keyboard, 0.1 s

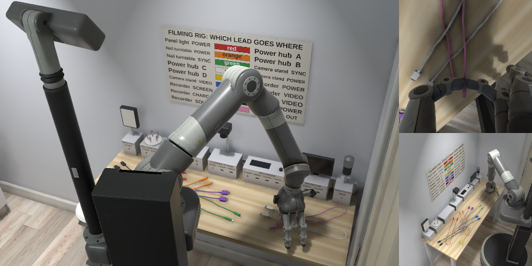R 260 1264 1111, -8 100 -5, 21 -4 -98, 0, tips 0 -13 157, 30 98 176, 0 8 160, -30 98 176. Base. Camera 1312, -3 59 81, 100 6 0

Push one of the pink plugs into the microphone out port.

> d3 r9 e2
